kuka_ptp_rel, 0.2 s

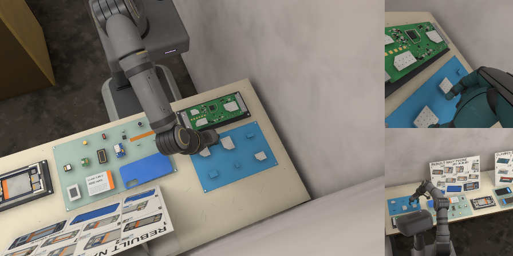R joints 14 52 20 71 24 63 -109, 553 94 50, 5 1 -100, -9 100 1, 27, tips 12 12 104, 13 66 105, 5 37 62. Torso joints 524. Base. Camera 789 -75 879, -34 17 -93, 36 93 4

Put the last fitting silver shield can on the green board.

PTP_REL {A1 -0.03, A2 0.58, A3 -0.02, A4 -0.65, A5 0.08, A6 0.30, A7 0.54}
GRIP(26.8)
